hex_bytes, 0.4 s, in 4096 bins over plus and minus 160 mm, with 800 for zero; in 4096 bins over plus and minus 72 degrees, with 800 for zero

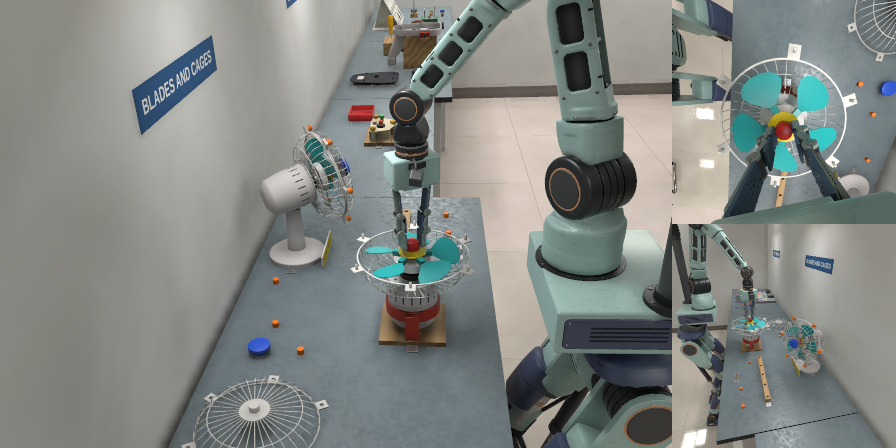R 114 641 1161, 0 100 1, -96 0 -26, 27. Base. Camera 863, -3 46 89, 100 6 0

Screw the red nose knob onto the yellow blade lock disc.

800800800803804D31FFF800800800
